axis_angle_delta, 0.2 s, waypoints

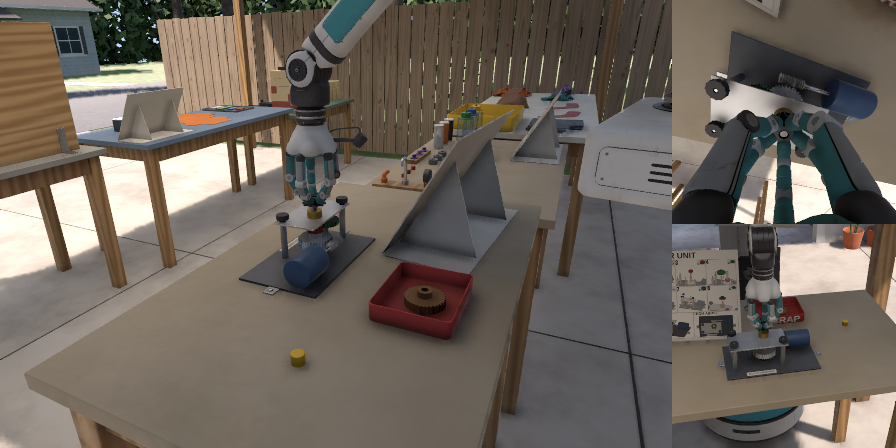R 679 118 138, 0 1 -100, 38 93 1, 17, tips 0 -16 146, 16 -5 146, 10 14 146, -10 13 146, -16 -5 147. Camera 44 775 438, 61 -70 -37, -76 -65 -3

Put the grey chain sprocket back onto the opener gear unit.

position: 0.0 0.0 -0.5; gripper: 0.2; thumb: 0.0 1.2 -0.6; index: -1.8 0.1 -1.0; middle: -1.2 -1.3 -1.0; ring: 1.1 -1.4 -1.0; little: 1.8 0.6 -1.0
